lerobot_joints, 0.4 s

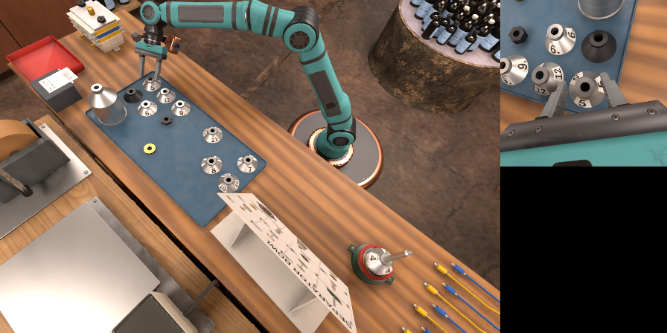R joints 43 30 71 41 79 87, 811 -511 54, 48 43 -76, 67 -75 0, 54. Base. Camera 961 377 874, -31 -35 -88, -84 53 8
{"j1.pos": 43.4, "j2.pos": 29.6, "j3.pos": 70.8, "j4.pos": 41.2, "j5.pos": 78.9, "j6.pos": 86.8, "grip.pos": 50, "forward.pos": 0.0, "left.pos": 0.0, "turn_left.pos": 0.0}

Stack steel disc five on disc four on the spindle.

{"j1.pos": 43.4, "j2.pos": 29.7, "j3.pos": 71.8, "j4.pos": 41.3, "j5.pos": 78.1, "j6.pos": 86.1, "grip.pos": 50, "forward.pos": 0.0, "left.pos": -0.1, "turn_left.pos": 0.0}
